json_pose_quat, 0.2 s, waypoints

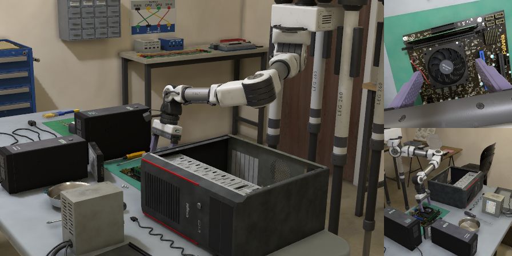R 659 -210 76, 26 -2 -96, -4 -100 1, 90. Base. Camera 1837 1256 731, -64 -71 -28, -75 67 1
{"arm": {"position": [0.659, -0.210, 0.076], "rotation": [0.006, 0.991, -0.018, 0.133], "gripper": 0.090}, "base": [0.000, 0.000, 0.000]}

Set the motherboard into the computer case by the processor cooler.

{"arm": {"position": [0.662, -0.208, 0.051], "gripper": 0.089}}
